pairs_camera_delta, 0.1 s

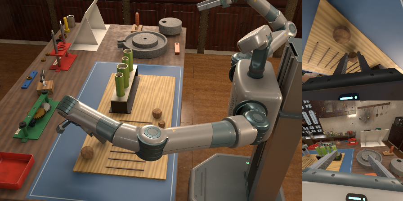R 274 -529 1724, -95 25 19, 8 -40 91, 128. L -222 163 1334, 33 54 78, -66 -46 59, 38. Base. Camera 996, 0 -79 -61

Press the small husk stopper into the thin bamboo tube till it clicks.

R: position x=+0 y=+0 z=+0 rotation rx=+0.0 ry=+0.0 rz=+0.1 | L: position x=+2 y=-51 z=-22 rotation rx=-0.8 ry=-1.3 rz=+10.9 grip=-10 | base forward=+0 left=+0 turn_left=+0.0
